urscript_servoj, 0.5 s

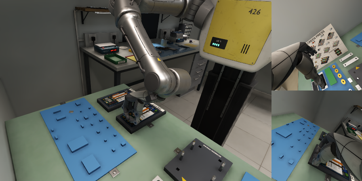R joints 90 27 -106 91 -104 94 -4, 558 -106 847, 20 -2 -98, 4 -100 3, 0, tips 18 41 123, 19 61 124, 7 48 68, -11 45 61. L joints 53 77 -36 132 64 -85 64, 589 307 1111, 0 0 -100, -100 0 0, 104, tips 9 10 133, 25 -112 135, 7 -113 135, -11 -113 131. Torso joints 723. Base. Camera 850 219 1229, -60 -63 -50, -75 65 7
servoj([1.5784, 0.4627, -1.8499, 1.5797, -1.8127, 1.6384, -0.0700]) # right
rq_move(255) # right
set_thumb([0.018, 0.041, 0.123]) # right
set_index([0.019, 0.061, 0.124]) # right
set_middle([0.007, 0.048, 0.068]) # right
set_ring([-0.011, 0.045, 0.061]) # right
servoj([0.9253, 1.3442, -0.6340, 2.3003, 1.1181, -1.4864, 1.1179]) # left
rq_move(0) # left
set_thumb([0.009, 0.010, 0.133]) # left
set_index([0.025, -0.112, 0.135]) # left
set_middle([0.007, -0.113, 0.135]) # left
set_ring([-0.011, -0.113, 0.131]) # left
set_torso([0.723])
set_base([0.000, 0.000, 0.0000])

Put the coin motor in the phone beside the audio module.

servoj([1.5391, 0.4254, -1.8557, 1.8300, -1.7425, 1.7042, 0.3038]) # right
set_thumb([0.019, 0.048, 0.120]) # right
set_index([0.020, 0.054, 0.121]) # right
set_ring([-0.011, 0.046, 0.060]) # right
servoj([0.9256, 1.3431, -0.6350, 2.2998, 1.1166, -1.4867, 1.1178]) # left
set_base([0.000, 0.000, -0.0004])
